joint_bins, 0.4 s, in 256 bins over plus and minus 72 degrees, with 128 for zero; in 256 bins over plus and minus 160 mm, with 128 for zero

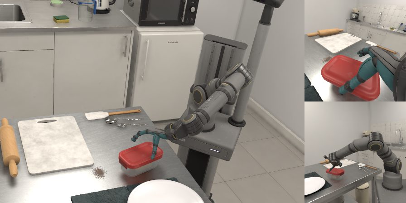R joints 126 -41 116 101 -20 52 143, 520 -117 87, 50 -33 -80, -49 -87 5, 81, tips 13 -21 97, 18 98 99, 3 99 100. Torso joints 506. Camera 1655 250 956, -83 -26 -49, -37 92 13

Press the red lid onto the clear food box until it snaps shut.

144 128 138 112 137 144 105 247 128 133 131 128 118 131 128 118 129 128
